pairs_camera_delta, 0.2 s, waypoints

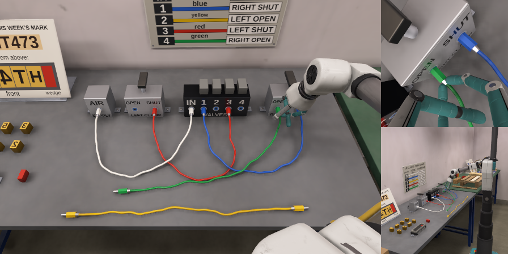R 309 -46 917, -6 27 96, 17 95 -25, 34, tips 0 53 154, 9 4 201, -8 1 202. Base. Camera 1594, -2 -63 -78

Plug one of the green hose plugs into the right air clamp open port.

position x=+0 y=+3 z=+0 rotation rx=-0.3 ry=+0.0 rz=+0.0 grip=+16 thumb thumb_x=+0 thumb_y=+0 thumb_z=+0 index index_x=+12 index_y=+6 index_z=+0 middle middle_x=-11 middle_y=+6 middle_z=+0 | base forward=+0 left=+1 turn_left=+0.0
